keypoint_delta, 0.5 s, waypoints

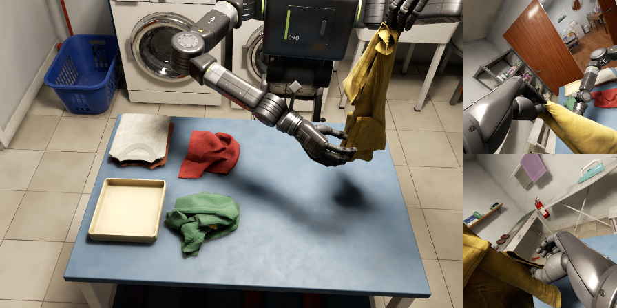R 316 786 780, 96 26 7, 7 0 -100, 31, tips 15 24 124, 21 71 125, 4 70 125, -12 69 121, -27 70 109. L 358 471 841, -40 91 -13, 86 42 28, 0, tips 15 -42 124, 22 -55 126, 5 -51 125, -13 -47 122, -28 -49 109. Base. Camera 1034, 1 73 69, 100 -2 0

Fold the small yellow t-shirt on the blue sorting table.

R500500500501500485499500515t499509500i500493500m500491500r500492500l500491500 L499499500501502500501502500t506455471i497528486m500513493r500500500l500500500 B500500500
